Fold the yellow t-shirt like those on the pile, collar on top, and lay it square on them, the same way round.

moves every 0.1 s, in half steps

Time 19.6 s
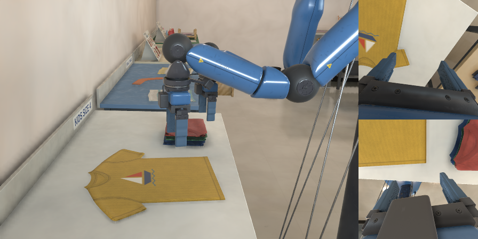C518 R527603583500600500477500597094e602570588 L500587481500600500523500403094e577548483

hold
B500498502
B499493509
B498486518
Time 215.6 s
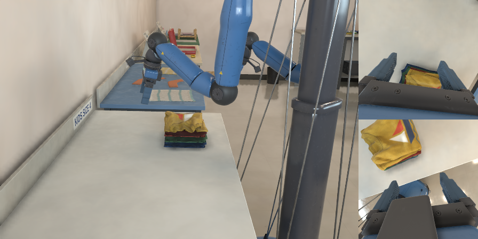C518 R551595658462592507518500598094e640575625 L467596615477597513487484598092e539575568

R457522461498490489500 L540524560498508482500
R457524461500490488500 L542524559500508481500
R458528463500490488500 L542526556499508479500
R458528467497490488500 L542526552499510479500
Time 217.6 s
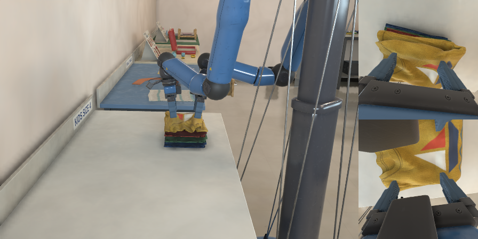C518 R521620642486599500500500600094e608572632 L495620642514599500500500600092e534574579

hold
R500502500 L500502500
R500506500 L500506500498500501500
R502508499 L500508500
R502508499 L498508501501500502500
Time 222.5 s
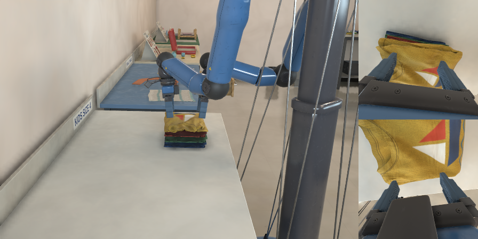C518 R525619642490599500497500600094e610573632 L492620642510600500502500600092e534574579

R504478500500504500500 L494478502500496500500
R504482500 L496480500
L497488499500498500500
hold
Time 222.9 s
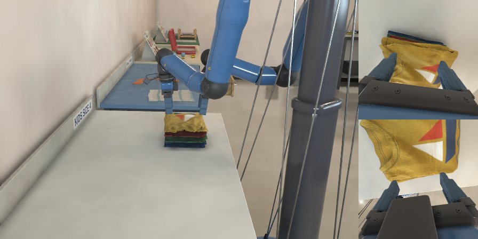C518 R526616642490599500499500600094e610573632 L491616642510600500500500600092e533573580

R500500500
hold
R500498500
R503494501 L498494501501500502500
R504488502499502503500 L496488500504500502500
R506482506500502504500 L493482497505498504500
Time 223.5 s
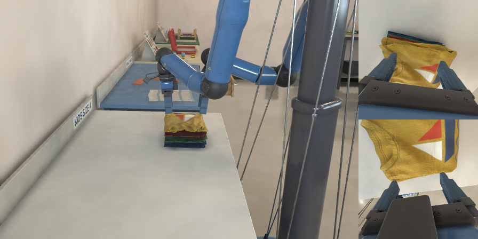C518 R526615643489599500499500600094e610573632 L490615642509600502500498600092e533573580

R509478506502502506500 L490478495506498506500
R513476509503502508500 L486476492509498506500
R515472512501502509500 L482474490510496508500
R517470515501502509500 L478472488510496508500
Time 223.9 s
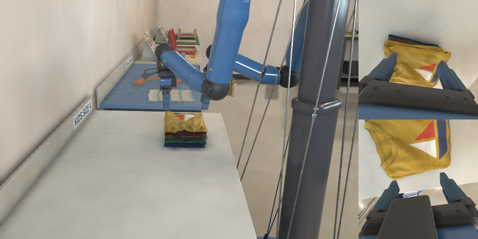C518 R529610645483599501501499600094e614574632 L487610641504600508498492600092e534574577

R520470521503502508500 L472470485511496510500
R524470523504504510500 L466468479509492511500
R528468525506508513500 L461470472507490515500
R533468529507508515500 L456470464507488515500
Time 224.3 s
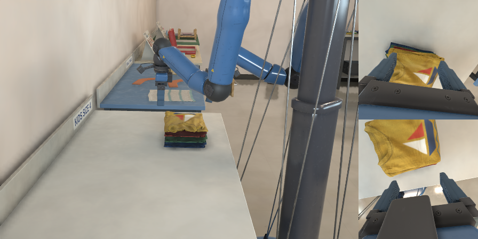C518 R534603650476597504505497600094e621575632 L480603636494599515493485599092e535574574

R536470534507508515500 L449470456507488515500
R538470538506508513500 L445470450507488515500
R539472539507508512500 L443472446507488515500
R541476538507508512500 L442474445506490513500
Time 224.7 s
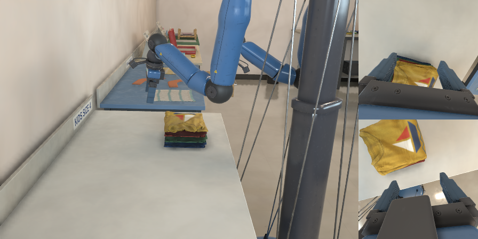C518 R542596658466593511511493599094e631575630 L468597625482597519486478597092e536575571

R541478538506508510500 L442478445504490514500
R537480536505506508500 L446480449503490512500
R535482533505504508500 L451482453504492510500
R529486527504504507500 L460484459503494508500
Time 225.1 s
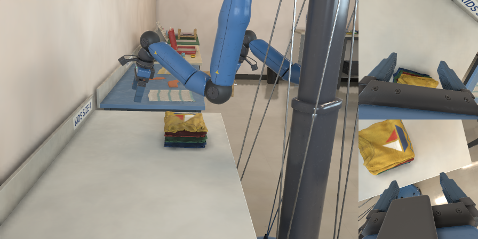C518 R550592666460590516516490598094e638575626 L456592614473594521482474595092e535575569

R523490521503504505500 L468490468503496508500
R510494512 L482494483
R505498504
hold
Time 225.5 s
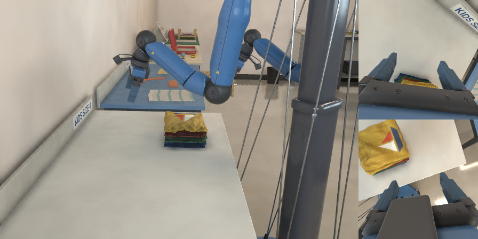C518 R553590669458589518518489598094e641575624 L452591609469593522481472594092e534575569

R500500500
hold
hold
hold
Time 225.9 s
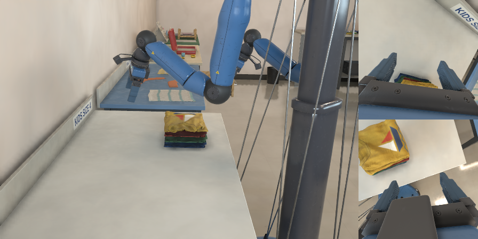C518 R553590669458589518518489598094e641575624 L452591610469593521481472594092e534575569

hold
hold
L500500500
hold
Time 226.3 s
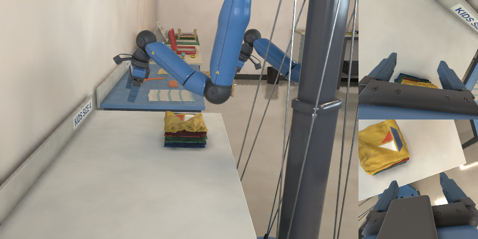C518 R553590669458589518518489598094e640575624 L452591610469593521481472594092e534575569

done
